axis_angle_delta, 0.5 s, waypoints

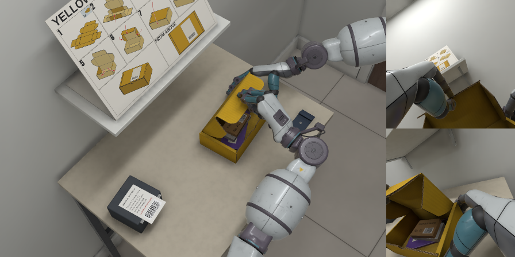R 824 -100 38, -12 81 -57, 99 14 0, 119, tips 21 -20 147, 30 136 148, 6 131 154. L 786 -6 183, 89 0 -46, -46 1 -89, 0, tips 22 -50 151, 24 -75 155, 9 -56 79. Base. Camera 323 661 1338, 38 -37 -85, -75 -66 -5

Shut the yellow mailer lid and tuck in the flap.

right position: 0.0 0.0 0.0; rotation: -0.49 0.36 0.79 0.5; thumb: 0.0 0.6 0.1; index: 0.0 -0.6 0.2; middle: 0.0 -0.9 0.1
left position: -1.9 -0.3 -1.4; rotation: 0.11 0.99 0.03 1.6; thumb: 0.1 -0.4 -0.2; index: 0.2 1.4 -0.4; middle: 0.0 0.0 0.0
base: 0.0 0.0 0.0
